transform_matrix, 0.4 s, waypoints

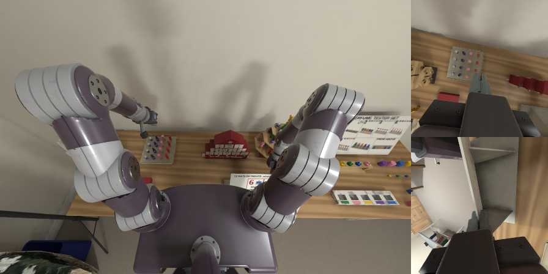R 215 -343 245, -49 -1 -87, 87 0 -49, 7. L 466 270 375, 43 -1 -91, 0 -100 1, 4. Base. Head 0 57. Camera 12 -2 936, 54 0 -84, 0 -100 0
right matrix: 0.000 0.874 -0.486 0.215 1.000 -0.003 -0.005 -0.343 -0.006 -0.486 -0.874 0.245; gripper: 0.007
left matrix: 0.905 -0.001 0.425 0.466 0.002 -1.000 -0.005 0.270 0.425 0.006 -0.905 0.375; gripper: 0.004
base: 0.000 0.000 0.000
head: -0.001 0.994

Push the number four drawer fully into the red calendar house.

right matrix: -0.005 0.875 -0.484 0.255 1.000 0.005 0.000 -0.205 0.003 -0.484 -0.875 0.247; gripper: 0.000
left matrix: 0.905 -0.001 0.425 0.466 0.002 -1.000 -0.007 0.272 0.425 0.007 -0.905 0.375; gripper: 0.007
